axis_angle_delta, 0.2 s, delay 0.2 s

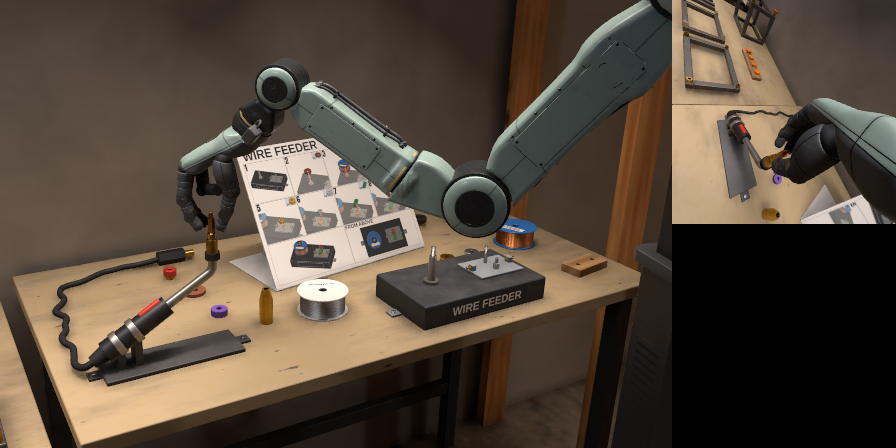R 396 595 239, 1 -1 -100, 53 85 0, 17, tips 19 38 149, 31 74 149, 8 75 150, -13 48 79. Base. Camera -801 703 675, 91 -24 -35, -25 -97 2

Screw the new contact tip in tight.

position: 0.1 0.0 -0.1; rotation: 0.00 0.01 1.00 35.4; thumb: 0.0 -0.1 0.0; index: 0.0 0.0 0.0; middle: 0.0 0.0 0.0; ring: 0.0 0.0 0.0
